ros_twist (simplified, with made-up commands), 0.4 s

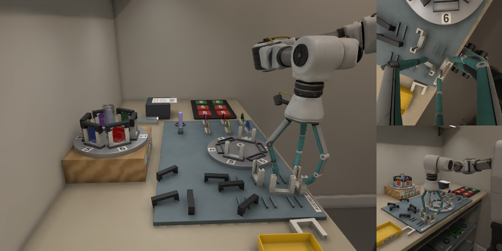R 400 6 61, 0 -1 -100, -100 3 0, 71, tips 0 -41 200, 36 21 200, -37 21 200. Base. Camera 679 570 414, -2 -93 -37, -100 2 0

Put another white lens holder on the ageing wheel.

twist: {linear: {x: 0.000, y: -0.001, z: -0.001}, angular: {x: 0.00, y: 0.00, z: 0.00}}
gripper: {position: 0.027}
thumb: {thumb_x: 0.000, thumb_y: 0.054, thumb_z: -0.012}
index: {index_x: -0.064, index_y: -0.037, index_z: -0.017}
middle: {middle_x: 0.065, middle_y: -0.038, middle_z: -0.017}
cmd_vel: {linear: {x: 0.000, y: 0.000}, angular: {z: 0.000}}
